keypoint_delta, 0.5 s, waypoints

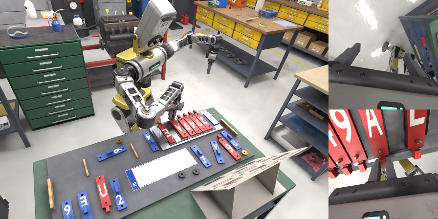R 101 811 918, -5 100 -6, -88 -7 -46, 14. L 374 675 1319, 0 100 0, -32 0 -95, 110. Base. Camera 860, 4 63 77, 100 -7 0

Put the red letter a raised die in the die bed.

R493503493500498506524502519 L500500500 B500500500
